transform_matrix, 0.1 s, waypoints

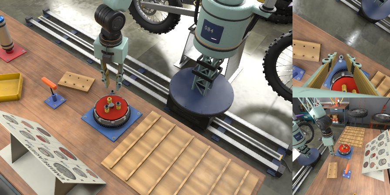R 819 -141 57, 0 0 -100, -38 92 0, 40. Base. Camera 1454 472 960, -55 -37 -75, -61 79 6
matrix: -0.923 -0.385 0.002 0.819 -0.385 0.923 -0.002 -0.141 -0.002 -0.003 -1.000 0.057; gripper: 0.040
base: 0.000 0.000 0.000

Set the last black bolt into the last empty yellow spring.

matrix: -0.923 -0.385 0.001 0.818 -0.385 0.923 -0.003 -0.141 0.000 -0.003 -1.000 0.036
base: 0.000 0.001 0.000
